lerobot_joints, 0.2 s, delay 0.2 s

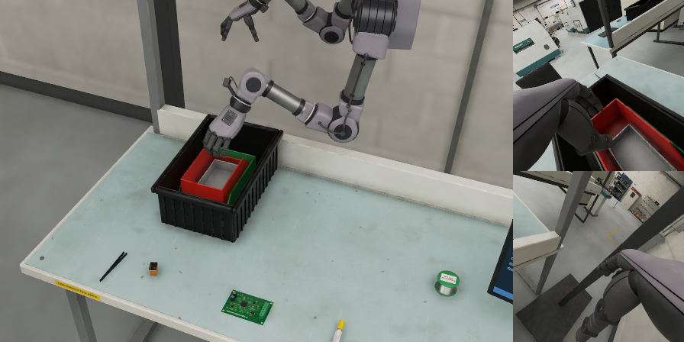R joints 14 17 124 -164 99 -170, 479 -203 283, 0 1 -100, 100 0 0, 96, tips 15 -12 123, 26 105 124, 5 106 125, -16 106 122, -40 102 103. L joints 4 3 117 -22 -91 59, 465 347 218, 19 -14 -97, -50 -87 3, 44, tips 15 -18 124, 23 -77 125, 5 -77 125, -13 -77 121, -34 -77 110. Torso joints 620. Base. Camera 144 1833 1370, 10 -76 -64, -99 -13 0
{"right_j1.pos": 14.2, "right_j2.pos": 17.0, "right_j3.pos": 123.6, "right_j4.pos": -163.8, "right_j5.pos": 99.4, "right_j6.pos": -170.4, "right_grip.pos": 100, "right_thumb_x.pos": 15.0, "right_thumb_y.pos": -12.0, "right_thumb_z.pos": 123.1, "right_index_x.pos": 25.9, "right_index_y.pos": 105.4, "right_index_z.pos": 124.4, "right_middle_x.pos": 5.0, "right_middle_y.pos": 106.3, "right_middle_z.pos": 125.3, "right_ring_x.pos": -16.1, "right_ring_y.pos": 106.2, "right_ring_z.pos": 121.7, "right_little_x.pos": -39.7, "right_little_y.pos": 102.0, "right_little_z.pos": 103.2, "left_j1.pos": 4.0, "left_j2.pos": 2.5, "left_j3.pos": 116.8, "left_j4.pos": -22.0, "left_j5.pos": -91.5, "left_j6.pos": 59.1, "left_grip.pos": 46, "left_thumb_x.pos": 15.2, "left_thumb_y.pos": -17.6, "left_thumb_z.pos": 124.4, "left_index_x.pos": 23.2, "left_index_y.pos": -76.6, "left_index_z.pos": 125.4, "left_middle_x.pos": 5.0, "left_middle_y.pos": -76.6, "left_middle_z.pos": 125.0, "left_ring_x.pos": -13.5, "left_ring_y.pos": -76.8, "left_ring_z.pos": 121.4, "left_little_x.pos": -34.4, "left_little_y.pos": -77.1, "left_little_z.pos": 109.8, "t1.pos": 620.3, "forward.pos": 0.0, "left.pos": 0.0, "turn_left.pos": 0.0}

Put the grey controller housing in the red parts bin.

{"right_j1.pos": 14.2, "right_j2.pos": 17.0, "right_j3.pos": 123.6, "right_j4.pos": -163.9, "right_j5.pos": 99.3, "right_j6.pos": -170.5, "right_grip.pos": 100, "right_thumb_x.pos": 15.0, "right_thumb_y.pos": -12.0, "right_thumb_z.pos": 123.1, "right_index_x.pos": 25.9, "right_index_y.pos": 105.4, "right_index_z.pos": 124.4, "right_middle_x.pos": 5.0, "right_middle_y.pos": 106.3, "right_middle_z.pos": 125.3, "right_ring_x.pos": -16.1, "right_ring_y.pos": 106.1, "right_ring_z.pos": 121.8, "right_little_x.pos": -39.7, "right_little_y.pos": 102.0, "right_little_z.pos": 103.2, "left_j1.pos": -12.1, "left_j2.pos": -5.9, "left_j3.pos": 134.3, "left_j4.pos": -27.9, "left_j5.pos": -80.8, "left_j6.pos": 41.6, "left_grip.pos": 59, "left_thumb_x.pos": 15.2, "left_thumb_y.pos": -11.0, "left_thumb_z.pos": 124.3, "left_index_x.pos": 23.8, "left_index_y.pos": -82.6, "left_index_z.pos": 125.3, "left_middle_x.pos": 5.0, "left_middle_y.pos": -82.5, "left_middle_z.pos": 124.9, "left_ring_x.pos": -14.1, "left_ring_y.pos": -82.9, "left_ring_z.pos": 121.4, "left_little_x.pos": -36.0, "left_little_y.pos": -83.2, "left_little_z.pos": 109.8, "t1.pos": 620.3, "forward.pos": -0.1, "left.pos": 0.0, "turn_left.pos": 0.0}
